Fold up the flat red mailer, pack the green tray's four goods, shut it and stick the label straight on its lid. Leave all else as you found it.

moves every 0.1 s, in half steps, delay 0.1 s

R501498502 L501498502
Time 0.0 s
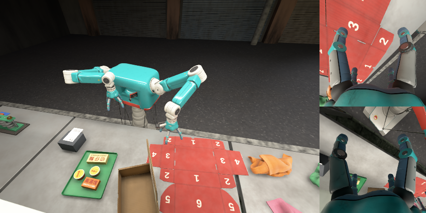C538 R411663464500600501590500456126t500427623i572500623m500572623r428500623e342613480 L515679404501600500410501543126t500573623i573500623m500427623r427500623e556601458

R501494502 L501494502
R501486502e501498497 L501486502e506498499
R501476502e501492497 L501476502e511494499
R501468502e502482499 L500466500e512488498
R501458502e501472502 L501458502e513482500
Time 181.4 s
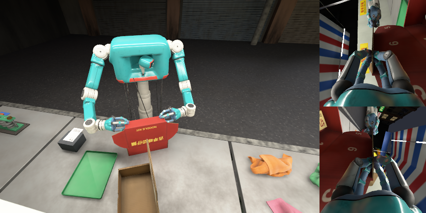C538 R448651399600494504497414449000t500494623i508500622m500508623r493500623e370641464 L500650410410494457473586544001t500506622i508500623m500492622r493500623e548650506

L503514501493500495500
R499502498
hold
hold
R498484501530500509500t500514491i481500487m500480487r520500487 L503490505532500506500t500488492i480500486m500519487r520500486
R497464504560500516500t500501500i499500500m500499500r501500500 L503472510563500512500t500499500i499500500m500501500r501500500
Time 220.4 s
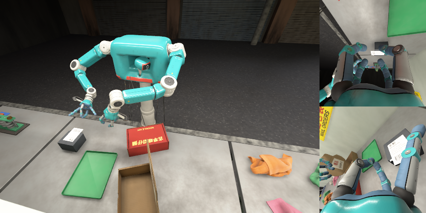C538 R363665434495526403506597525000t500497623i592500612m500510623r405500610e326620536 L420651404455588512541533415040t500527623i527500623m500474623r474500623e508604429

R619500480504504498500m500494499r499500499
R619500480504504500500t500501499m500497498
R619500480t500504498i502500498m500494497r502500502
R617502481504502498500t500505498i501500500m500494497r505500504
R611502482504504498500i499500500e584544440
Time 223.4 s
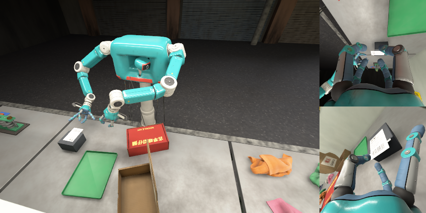C538 R349685440497526403505597525017t500485623i592500612m500515623r404500608e329626543 L420651404455588512541533415040t500527623i527500623m500474623r474500623e508604429

R495516460496500500500
R492504459496500500500
R494502463
R495500478498502501500
R499498494
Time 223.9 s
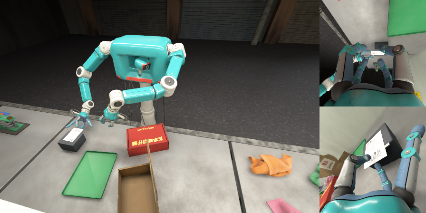C538 R346691429497521402504598521017t500485623i592500612m500515623r404500608e334632534 L420651404455588512541533415040t500527623i527500623m500474623r474500623e508604429

hold
hold
Rt500504500m500496500
Rt500505500m500495500
Rt500505500m500495500
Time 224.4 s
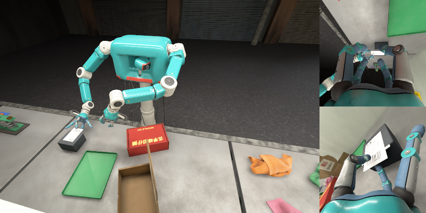C538 R346691428496521402504598520016t500485623i592500612m500515623r404500608e335633534 L420651404455588512541533415040t500527623i527500623m500474623r474500623e508604429

Rt500505500m500494500
Rt500505500m500494500
Rt500505500m500494500
Rt500505500m500494499
Rt500503498i504500497m500494497r501500501
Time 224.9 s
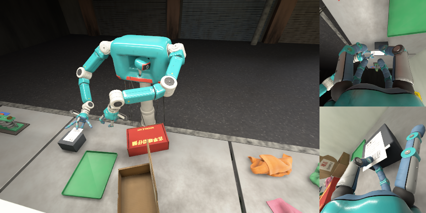C538 R346691428496521402504598521000t500494623i592500612m500507624r404500608e335633534 L420651404455588512541533415040t500527623i527500623m500474623r474500623e508604429

Rt500503497i502500498m500494496r503500502
Rt500505497i500500499m500492496r504500503
Rt500505498i498500502m500493497r504500503
R500494504i495500504
R502480512496500502500r502500502
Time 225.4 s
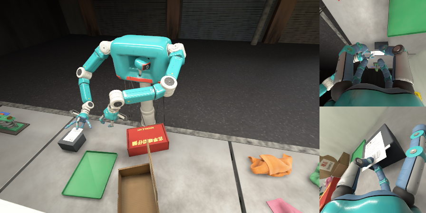C538 R346691428496521402504598521000t500494623i593500611m500505623r407500611e335633534 L420651404455588512541533415040t500527623i527500623m500474623r474500623e508604429

R505462522494500501500i498500501
R507434530498500501500t500503499m500491495r502500502e469462535
R509408529504500498500r503500503e457442534
R527398522506500499500r504500503e458436522
R553408515508500498500e467444502
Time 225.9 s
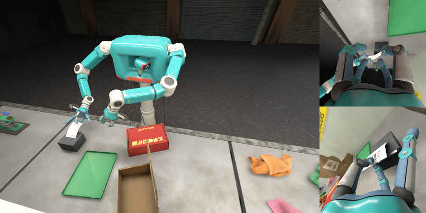C538 R347677433496520402504598520000t500495623i587500616m500506624r410500613e328625540 L420650404455588512541533415040t500527623i527500623m500474623r474500623e508604429

R584440501508500498500t500503498r501500500
R605474489506502499500r501500501
R615494482504502498500
R616500479504502498500
R616502479504504500500r500500499
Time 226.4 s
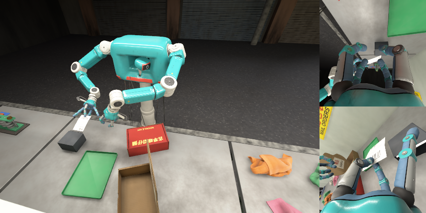C538 R370665433495526404506596526000t500495623i587500616m500506624r412500616e328624533 L420651404455588512541533415040t500527623i527500623m500474623r474500623e508604429

R616500479504504500500
R618500478
R616502479504502498500r500500501
R609500483504504498500
R599500486
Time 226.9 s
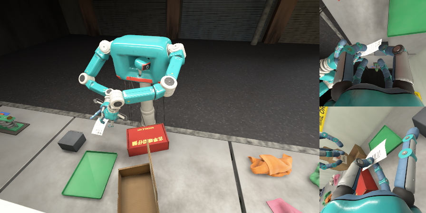C538 R402667426492530405508595530000t500495623i587500616m500506624r412500615e347640516 L420651404455588512541533415040t500527623i527500623m500474623r474500623e508604429

R578500488502502499500r499500499
R553498490r497500497
R528498497
hold
hold
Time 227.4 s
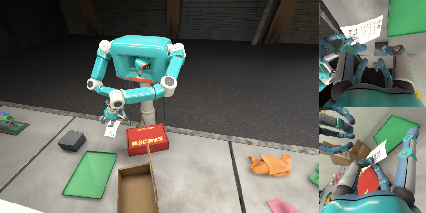C538 R420667423491532406509595531000t500495623i587500616m500506624r413500616e363646508 L420651404455588512541533415040t500527623i527500623m500474623r474500623e508604429

hold
B500500503
B500500513
B499500529
R503496501 B498501545
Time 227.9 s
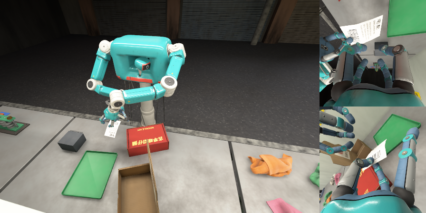C538 R421667422492532406509595531000t500495623i587500616m500506624r413500616e363646507 L421651403455588512542533416040t500527623i527500623m500474623r474500623e509604430

L504496503 B498502555
B498504563
R501500497 L501500497 B498505570
R502498499501500502500 L502498499 B498507574
B498510572
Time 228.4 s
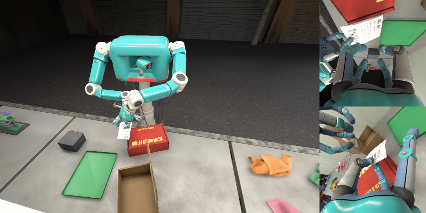C538 R442667417511532406502595532000t500495623i587500616m500506624r413500616e367646488 L446651398453588502559533426040t500527623i527500623m500474623r474500623e527604442

B498512567
B498515560
B499517550
R498498501 B500519540
B501520526
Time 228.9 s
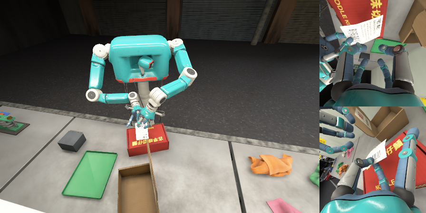C538 R465667417532532411494594532000t500495623i587500616m500506624r413500616e377646469 L473650399454588492574533441040t500527623i527500623m500474623r474500623e542604460

R498498501 L498498501
hold
R497496504 L497496504
hold
hold
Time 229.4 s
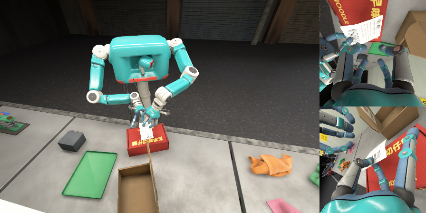C538 R470667417536532412493594532000t500495623i587500616m500506624r413500616e379646465 L478651400454588490576533444040t500527623i527500623m500474623r474500623e545604464

hold
R506516503504504503500 L493528504 B500500500
R511534508509506504500 L486560507503500501500
R507534514514504504500 L483576511
R498532510518502504500 L477576508503500501500
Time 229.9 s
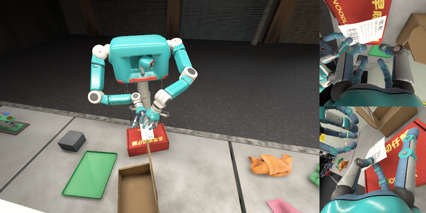C538 R471671418534536413492593535000t500495623i587500616m500506624r413500616e382647466 L478657401454588490577534445040t500527623i527500623m500474623r474500623e543608466

R495532507523500506500 L480574504503500501500
R495528512529500507500 L482564505
R496522514531500506500 L486558507
R499516512528500506500 L489550506
R501508506518500504500 L495530503500500500500
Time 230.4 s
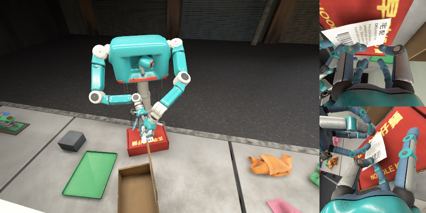C538 R470680421530557423488582556000t500495623i587500616m500506624r413500616e382647466 L472677402454588492576535445040t500527623i527500623m500474623r474500623e533616467

L500508500
R501498502
L502494504
hold
hold
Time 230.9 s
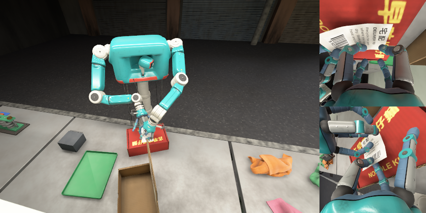C538 R470682421529563428487577562000t500495623i587500616m500506624r413500616e383647465 L472681402453588492576535445040t500527623i527500623m500474623r474500623e530617468

R491498496500492500500
R482496491500486500500
R485496492500490500500
hold
hold
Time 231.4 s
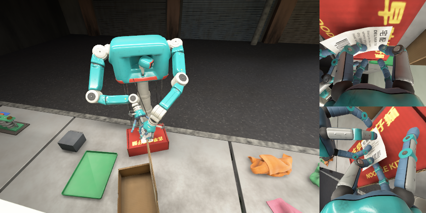C538 R468682420534563430483577561000t500495623i587500616m500506624r413500616e379645464 L472681402454588492576535445040t500527623i527500623m500474623r474500623e531617468

hold
R504498507500506500500
R510498511500514500500
R514498513500516500500
R511496512500514500500
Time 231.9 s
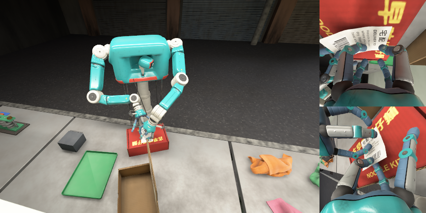C538 R469682421530563429486577562000t500495623i587500616m500506624r413500616e381646465 L472681402454588492576535445040t500527623i527500623m500474623r474500623e531617468

R505496509500508500500
R502498504500504500500
hold
hold
R491498500500490500500
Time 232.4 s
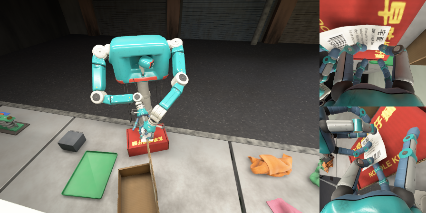C538 R470682422525563427490577563000t500495623i587500616m500506624r413500616e385648467 L472681402454588492576535445040t500527623i527500623m500474623r474500623e531617468

R483498498500484500500
R487496498499488498500
hold
L501498502
hold
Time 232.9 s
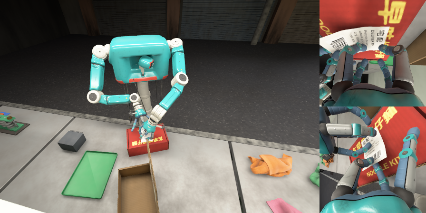C538 R468682422531563429486577562000t500495623i587500616m500506624r413500616e380646465 L472681402454588492576535445040t500527623i527500623m500474623r474500623e531617468

R498498501
hold
L499498503
L497506506503500501500
L496514509
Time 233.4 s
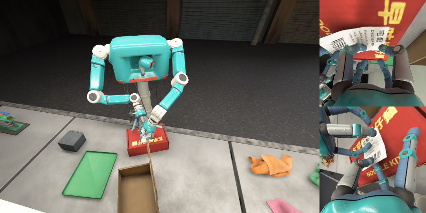C538 R468682422531563429486577562000t500495623i587500616m500506624r413500616e380646465 L472681402454588492576535445040t500527623i527500623m500474623r474500623e530617468

L498514508
L500508504
L500506504
hold
Lt500502501
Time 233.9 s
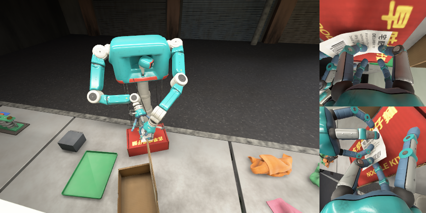C538 R468682422531563429486577562000t500495623i588500616m500506624r413500616e380646465 L471683403453588493576536445038t500525622i526500623m500474623r474500623e529618468

L500506504t500503501i502500500
hold
Lt500504502
L500506504503500501500i503500501
Lt500505502
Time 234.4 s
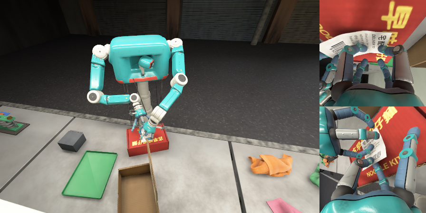C538 R468682422531563429486577562000t500495623i588500616m500506624r413500616e380646465 L472684403453588493576536445037t500525622i525500622m500474623r474500623e529618468

hold
Rt500502499i502500498m500493496r497500498 L498506505t500506502i503500501
R499496503t500501500i501500499m500498499r499500499 Lt500507503i504500501
R499494503t500499500i501500500m500501500r501500500
R498492505t500498500m500502500r501500501 Li504500502
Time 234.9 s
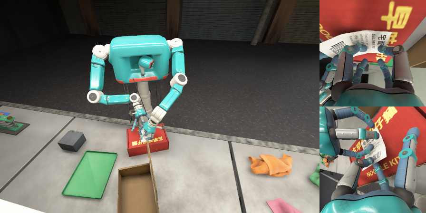C538 R468682422531563429486577562000t500495623i587500616m500506624r412500615e380646465 L472684403453588493576536446037t500524622i526500623m500474623r474500623e529618468

R499494507t500496500m500503500r502500502 L498506505t500508503
R499496507t500495500m500503499
R499496507t500493500i505500497m500506498r496500497 L497506504i504500501
R498496508i506500495m500505497r492500494 Lt500509502
R498496510i506500495m500503496r493500494 L499504503i505500501
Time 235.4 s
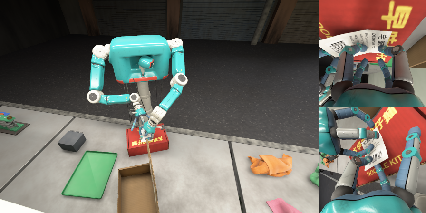C538 R468681422531563429486577562010t500490623i589500615m500513626r414500617e380646465 L471683403453588494576536446037t500525623i526500623m500474623r474500623e529618468

Rr496500497 Lt500510502i504500501
R500496509m500499497r497500497
R500496509
R498496510i503500497m500497498r497500497 Lt500510503i502500501
Ri503500497m500496498r494500495
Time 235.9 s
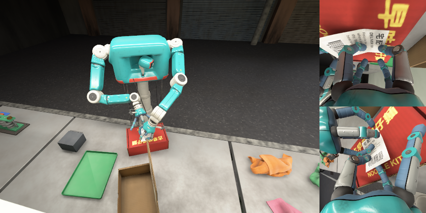C538 R468681423531563429486577562018t500486623i593500612m500517623r409500613e380646466 L471683403453588494576537446038t500525623i528500624m500474623r474500623e529618468

Li501500500
Rm500496499 Lt500511502
Rm500496499r498500498
hold
Rm500497499 Li500500501
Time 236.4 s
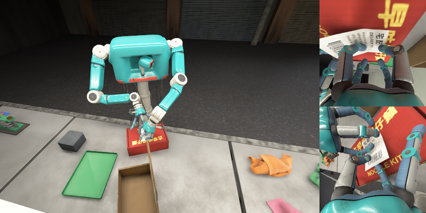C538 R468681424531563429486577562015t500486623i592500612m500514622r404500608e380647466 L471683403453588494576536446039t500526623i528500623m500474623r474500623e529618468

R500498504 Lt500511503i500500501
hold
Rm500501501 Li499500499
R500498500
Rm500502501 Li499500499
